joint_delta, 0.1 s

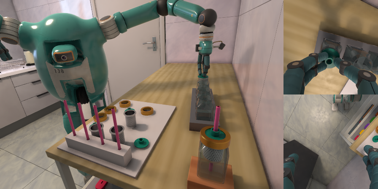R joints 133 75 -99 115 120 -84 -29, 395 -193 302, 0 0 -100, 0 100 0, 126, tips 0 -75 146, 12 74 147, -12 74 147. L joints 84 108 -94 83 -70 71 -31, 359 630 134, 0 1 -100, 94 -35 0, 11, tips 0 14 146, 12 -13 147, -12 -15 146. Torso joints 466. Base. Camera 981 178 337, -90 20 -38, 25 96 -8

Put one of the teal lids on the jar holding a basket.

R500501500500500500500500 L516519524540484530548520t500513500i500487500m500487500
